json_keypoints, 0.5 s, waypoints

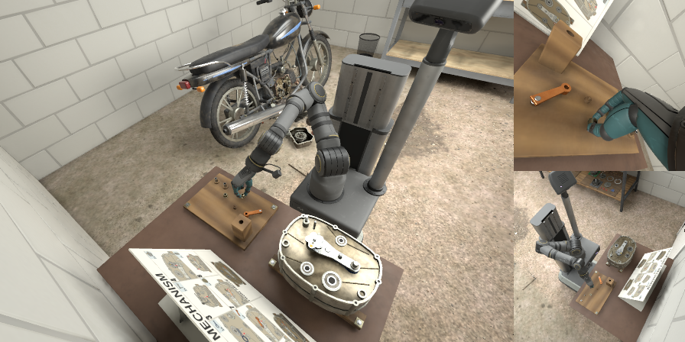R 340 -195 21, 5 -3 -100, 86 -50 5, 2, tips 13 29 104, 14 50 105, 5 37 55. Base. Camera 700 189 695, -52 -44 -73, -60 79 -6
{"arm": {"points": [334.6, -192.0, 140.9, 331.0, -189.7, 20.5, 349.5, -200.5, 21.7], "thumb": [13.2, 29.2, 104.2], "index": [13.5, 49.7, 105.1], "middle": [5.3, 36.8, 54.6]}, "base": [0.0, 0.0, 0.000]}

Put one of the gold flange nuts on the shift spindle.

{"arm": {"points": [350.0, -124.9, 200.3, 344.0, -126.3, 80.0, 364.0, -125.5, 80.7], "thumb": [14.0, 39.9, 100.6], "index": [15.1, 39.4, 101.4], "middle": [5.2, 37.8, 52.8]}, "base": [-0.1, -0.1, 0.000]}
